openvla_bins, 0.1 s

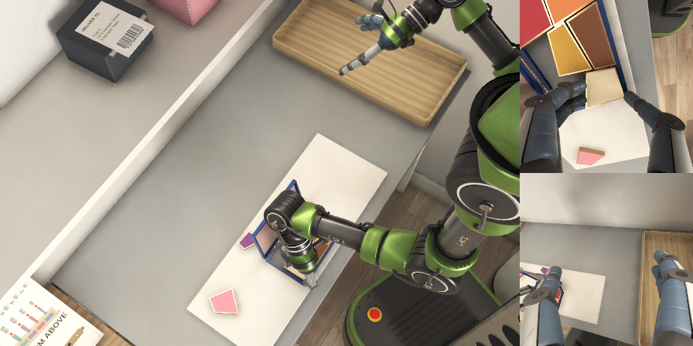R 216 -290 1364, -66 13 74, 35 -81 46, 126, tips 0 -75 146, 12 74 147, -12 74 147. L 97 239 1466, 2 45 89, 50 77 -40, 52, tips 0 34 145, 12 -35 146, -12 -35 146. Base. Camera 1457, -3 -44 -90

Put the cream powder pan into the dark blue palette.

128 128 128 128 128 128 255 128 128 128 128 128 128 128 128 128 128 128 128 128 128 128 75 128 130 128 128 126 128 128 126 128 128 128 128
